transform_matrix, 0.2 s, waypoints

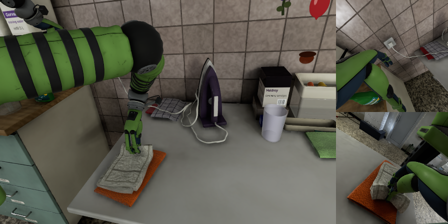R 505 -361 789, -12 1 -99, -99 6 12, 10, tips 13 22 146, 23 46 144, 7 48 144. L 654 -24 1116, 0 0 -100, -100 0 0, 118, tips 15 27 141, 23 -110 144, 6 -110 144. Camera -40 -685 1290, 82 28 -49, 26 -96 -10
right matrix: -0.062 -0.990 -0.123 0.505 -0.998 0.062 0.007 -0.361 0.001 0.123 -0.992 0.789; gripper: 0.010; thumb: 0.013 0.022 0.146; index: 0.023 0.046 0.144; middle: 0.007 0.048 0.144
left matrix: 0.000 -1.000 -0.002 0.654 -1.000 0.000 0.002 -0.024 -0.002 0.002 -1.000 1.116; gripper: 0.118; thumb: 0.015 0.027 0.141; index: 0.023 -0.110 0.144; middle: 0.006 -0.110 0.144

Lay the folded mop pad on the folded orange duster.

right matrix: -0.226 -0.967 -0.121 0.507 -0.974 0.224 0.028 -0.373 0.000 0.125 -0.992 0.791; gripper: 0.000; thumb: 0.015 0.027 0.147; index: 0.022 0.042 0.143; middle: 0.006 0.045 0.143
left matrix: 0.000 -1.000 -0.001 0.654 -1.000 0.000 0.001 -0.024 -0.001 0.001 -1.000 1.115
